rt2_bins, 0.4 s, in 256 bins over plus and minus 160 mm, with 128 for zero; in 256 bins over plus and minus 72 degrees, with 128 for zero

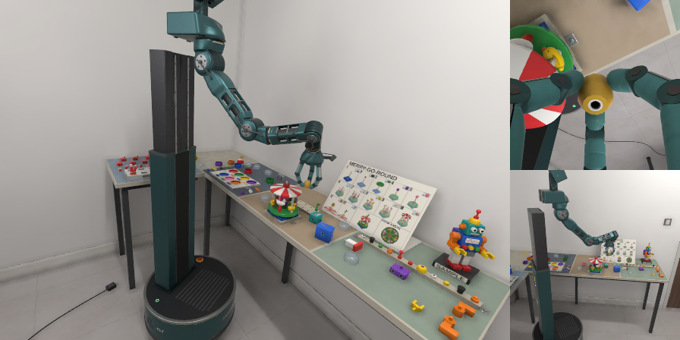R 577 17 1019, 0 0 -100, 0 -100 0, 24, tips 0 -20 152, 18 10 152, -18 10 152. Base. Camera 739 -993 1391, -36 88 -32, 91 40 9

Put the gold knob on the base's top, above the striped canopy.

0 128 128 128 128 128 128 239 128 128 128 128 128 128 128 128 128 62 128 128
